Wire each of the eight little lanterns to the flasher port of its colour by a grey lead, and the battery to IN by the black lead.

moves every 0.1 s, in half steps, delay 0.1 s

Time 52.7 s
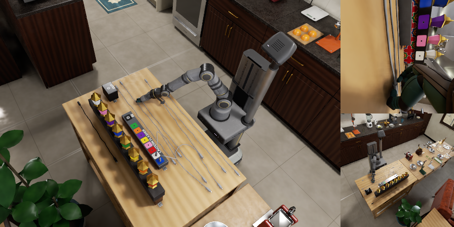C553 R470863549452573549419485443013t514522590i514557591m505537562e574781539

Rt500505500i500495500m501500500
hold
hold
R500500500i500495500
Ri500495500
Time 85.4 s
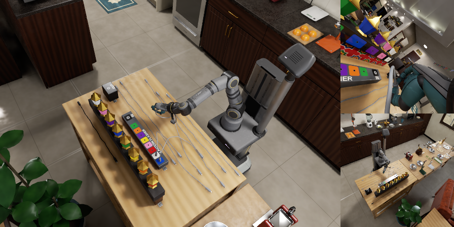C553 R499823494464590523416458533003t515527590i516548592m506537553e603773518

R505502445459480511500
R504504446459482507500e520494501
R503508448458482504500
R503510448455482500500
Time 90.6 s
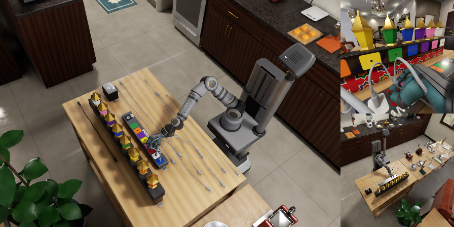C553 R494850444476563426404496528000t520530590i515549592m506537553e578794529

hold
hold
hold
hold
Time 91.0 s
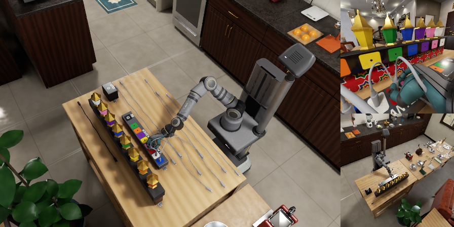C553 R495851444476563426404496528000t521532590i515549592m506537553e577796530

hold
hold
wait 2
R504512495502500501500i507472476
R508510493504500506500
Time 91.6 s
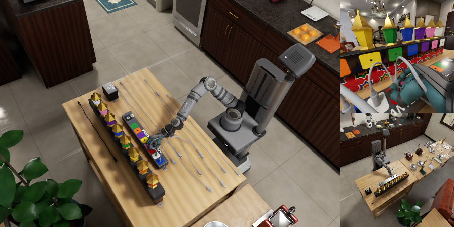C553 R495851444476563426404496528000t521532590i515549592m506537553e577796530

R511506492506498514500e488526519
R512506493506498519500e481540529
R510506494506496521500e479550534
R507508495504486515500e482550536
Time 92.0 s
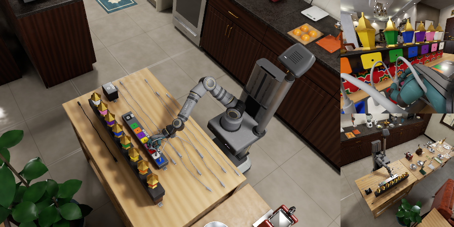C553 R495851444472564428404488527000t521533590i515550592m506537553e576799532

R504510495503476508500e489546535
R503512495501466503500e495540533
R503514495500470500500e497528521
R503514495499492497500e493522510
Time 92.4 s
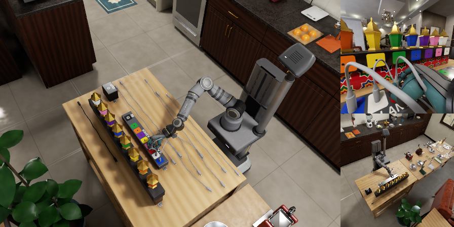C553 R495851444475563426403481517000t521533590i515550592m506537553e574806538

R504516495499520497500e488520496
R504518495499538497500
R506518496501546498500
R504516495501548498500i508470474
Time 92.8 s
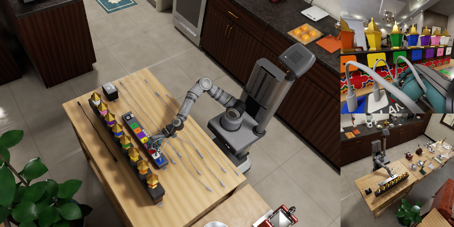C553 R495851444472562427404481521000t521534589i515551593m506537553e573808539

R505514498501542498500
R504514497499514497500
R503514499499484497500
R500514500501462498500t499522482
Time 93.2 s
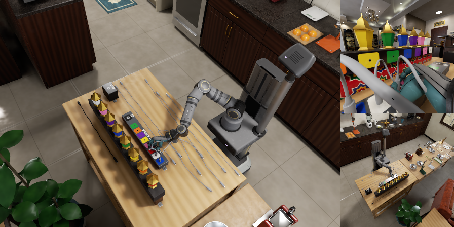C553 R495852444456563435411481542000t521535588i515551593m506537553e571809534

R500512500501454498500
R500512500501452498500
R500510500499458497500
R501508503498482499500t498520485
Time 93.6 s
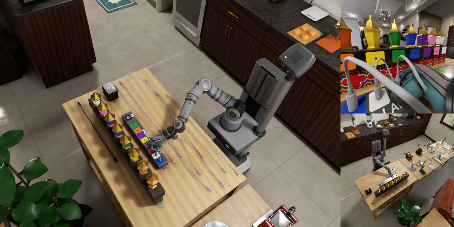C553 R496852443470563428405481523000t522535588i515551593m506537553e573809538

R497504514498510499500t499515491i507475476
R497504514498528499500t499516491
R497502514498534499500i507476475
R499502515498526499500t499517488i507476474
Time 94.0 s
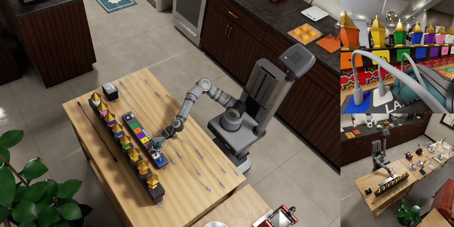C553 R496853441476563426403481516000t522542584i516542592m506538552e573810539

Rt498517487i507477474
hold
Rt497515487
Rt497515487m500500501
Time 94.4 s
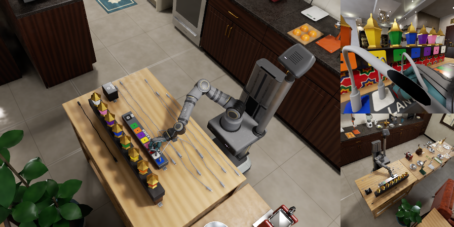C553 R496853441468563429405481526000t524547584i517538591m506538552e571811537

hold
Rt497513487i506479475
Rt497505494i504486484m500500503
Rt493496502i502495495m500499508
Rt493483506i499509500m500499509
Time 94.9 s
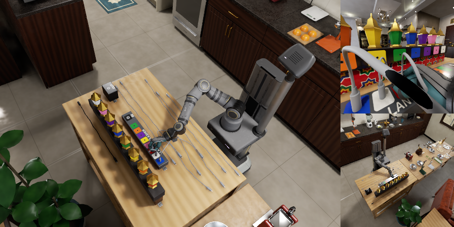C553 R496853441468563429405481526000t524548584i517538591m506538552e571811537

Rt492478507i498516500m500499507
R499502515500502500500t491472506i498522498m499500507
Rt492479504i498519495m499500505
Rt496490501i498513495m499501505
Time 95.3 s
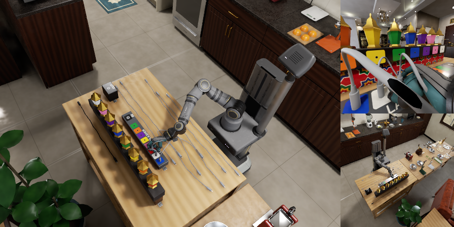C553 R496853443468563429405481527007t518527591i515557592m505536560e572811538

Rt496495499i499501500m500501502
Ri500496502
Rt496496499i500494502
hold
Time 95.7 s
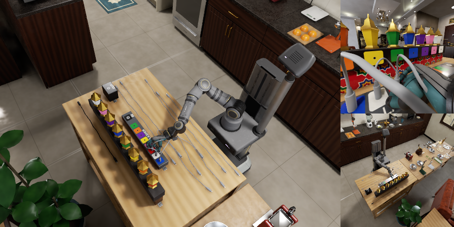C553 R496853444468563429405481527015t516522590i514561591m505537563e572811538

Rt495497501i500498501
Rt495497501
hold
hold
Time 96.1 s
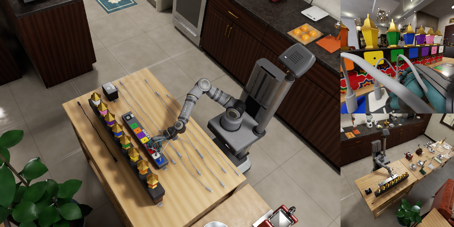C553 R496853444468563429405482527015t515521590i514559592m505537563e572811538

hold
Rt495497501
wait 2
R500500500
R502496501
R507494512
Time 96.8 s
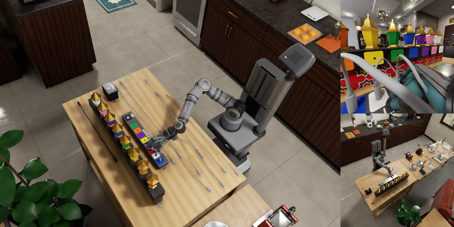C553 R496853444468563429405482527015t515520590i514558592m505537563e572810538

R514494527e518484522
R521492544t497499500
R526486555t499500500
R531466560t502502500
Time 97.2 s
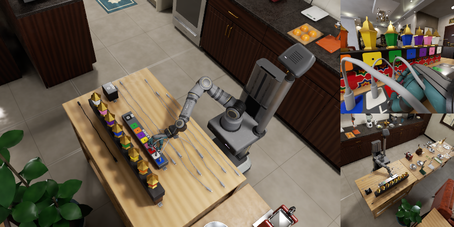C553 R497851447467563429406481527017t511518591i514558592m505537563e575808541

R534446561t503502500
R536432553t504502500
R535430546
R529440536t502501499
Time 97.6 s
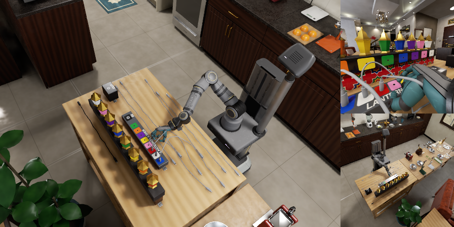C553 R503844457467563429406481527015t513520591i514558592m505537563e584801549

R521456526
R512476512t501501499
R505490504
hold
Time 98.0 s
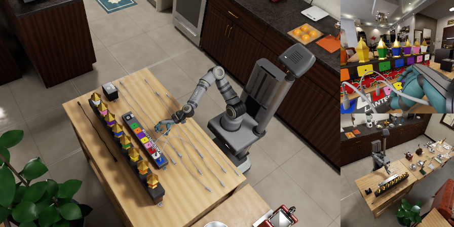C553 R507836462467563429406481527014t515521590i514558592m505537563e592795552

hold
Rt500499501 B500499500
Rt499499501 B496494500
B489483500
Rt499499501 B480470500
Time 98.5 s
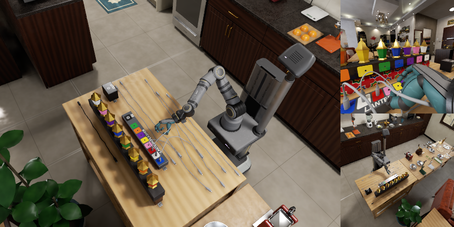C553 R507835463467563429406481527014t515522590i514558592m505537563e592795552

Rt499499500 B473458500
B468451499
B465446499
B465445499
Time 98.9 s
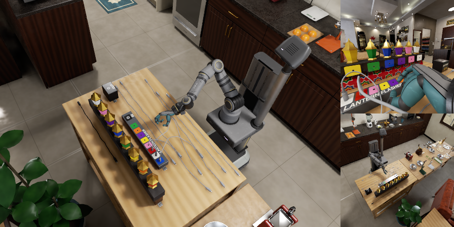C553 R506835481467563429406481527014t514521591i514558592m505537563e592795570

B466448500
B471455500
B476464500
B484475500
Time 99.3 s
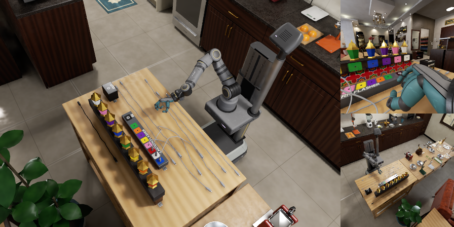C553 R506835506467562429406481527015t514521591i514558592m505537563e591795595

B492488500
hold
hold
hold
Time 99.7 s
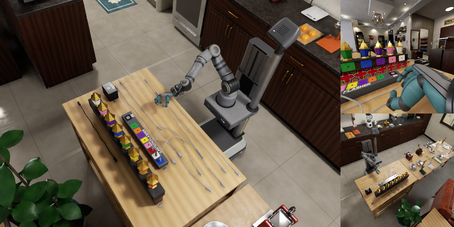C553 R505835514467562429406481527015t514521591i514558592m505537563e591795603

hold
R502500505504498500500
R504500511511496501500
R506498519521492502500
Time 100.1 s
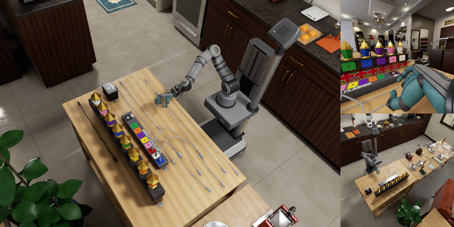C553 R506835514468563430405481526015t514521591i514558592m505537563e591794602

R509498527530490502500
R513498533538488501500
R515500538542486501500
R515500538544484501500
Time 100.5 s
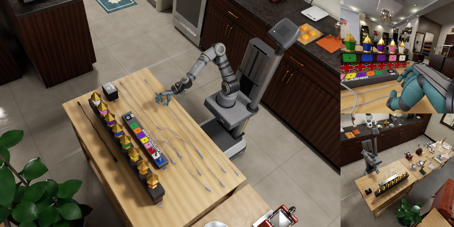C553 R507836518470573438404477518015t514521591i514558592m505537563e597787599

R512500539546484502500e563438426
R513498537544484501500e546460451
R513498537544486501500e526488493
R515500538544484501500e512506526
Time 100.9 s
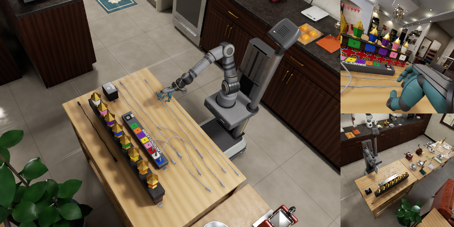C553 R510836526475587459404473501015t514521591i514558592m505537563e608776587

R516502539544484501500e505516540
R516502539546484502500e505516536
R516502537544484501500e507512528
R516502537546484502500e508508520
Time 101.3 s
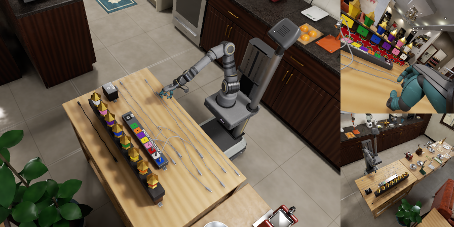C553 R513836533476595480405473486015t514521591i514558592m505537563e610777592

R516502537544484501500
R516502537544484501500
R515502538544486501500
R515502538544486501500
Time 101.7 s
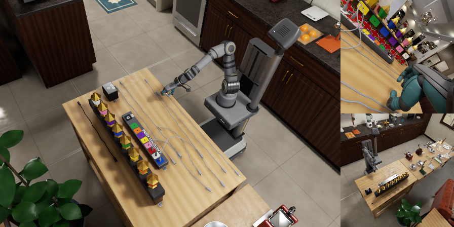C553 R516837540476597503407478470015t514521591i514558592m505537563e611778595

R515502538546486502500
R516504537544484501500
R516506537544484501500
R516508537544484501500
